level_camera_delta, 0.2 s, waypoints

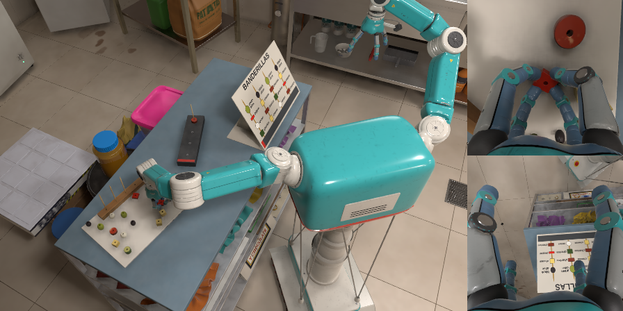R 470 914 1249, 0 100 0, -98 0 -22, 126, tips 0 -73 123, 72 0 123, 0 72 123, -72 0 123. L -355 1292 806, 0 100 1, 97 0 -24, 20, tips 0 17 123, 16 0 123, 0 -16 123, -17 0 122. Base. Camera 1313, -4 78 62, 100 5 0

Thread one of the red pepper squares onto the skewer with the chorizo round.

R500500500 L501471505500500500484t500489494i483500491m500516491r515500492 B500500500
